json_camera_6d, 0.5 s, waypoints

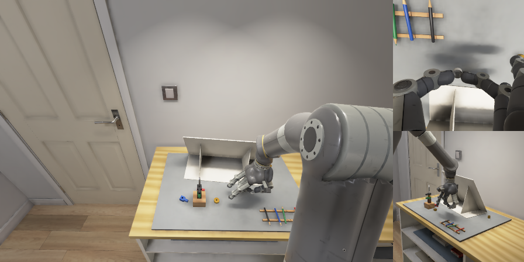R 261 281 776, -2 81 59, -100 -3 0, 11, tips 0 -20 158, 30 102 173, 0 14 160, -30 100 174. Base. Camera 1574, 0 -81 -59
{"arm": {"position": [0.261, 0.281, 0.776], "rotation": [-0.020, 0.590, -0.808, -1.000, -0.028, 0.005], "gripper": 0.011, "thumb": [0.000, -0.020, 0.158], "index": [0.030, 0.102, 0.173], "middle": [0.000, 0.014, 0.160], "ring": [-0.030, 0.100, 0.174]}, "base": [0.000, 0.000, 0.000]}

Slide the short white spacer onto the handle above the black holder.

{"arm": {"position": [0.120, 0.187, 0.697], "rotation": [-0.020, 0.587, -0.810, -1.000, -0.028, 0.004], "gripper": 0.000, "thumb": [0.000, -0.017, 0.156], "index": [0.030, 0.101, 0.173], "middle": [0.000, 0.009, 0.157], "ring": [-0.030, 0.100, 0.174]}, "base": [0.000, 0.000, 0.000]}
